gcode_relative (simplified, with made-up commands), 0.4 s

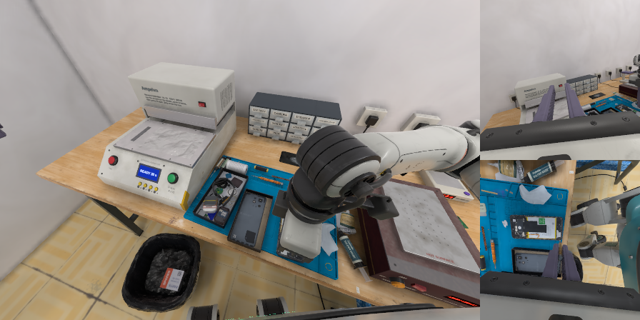R 263 -118 104, 1 0 -100, -89 46 0, 9. L 377 345 354, 73 -68 1, -68 -73 0, 24. Base. Head -5 46. Camera 150 -7 488, 69 -6 -72, -9 -100 0

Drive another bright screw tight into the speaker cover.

T1 G91 G1 X-1.2 Y-1.5 Z-8.2 A0.0 B0.0 C0.0 S0.0
